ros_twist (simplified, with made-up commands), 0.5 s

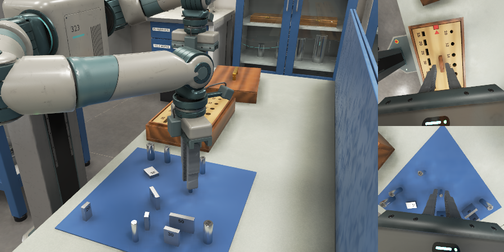R 580 -309 36, 0 0 -100, 62 -78 0, 22. L 474 29 127, 0 0 -100, 100 -2 0, 28. Base. Camera 788 -891 484, -30 84 -45, 94 34 0

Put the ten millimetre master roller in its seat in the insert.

right_twist: {linear: {x: 0.001, y: 0.000, z: -0.001}, angular: {x: 0.00, y: 0.00, z: 0.00}}
right_gripper: {position: 0.000}
left_twist: {linear: {x: 0.001, y: 0.000, z: 0.001}, angular: {x: 0.00, y: 0.00, z: 0.00}}
left_gripper: {position: 0.028}
cmd_vel: {linear: {x: 0.000, y: 0.000}, angular: {z: 0.000}}
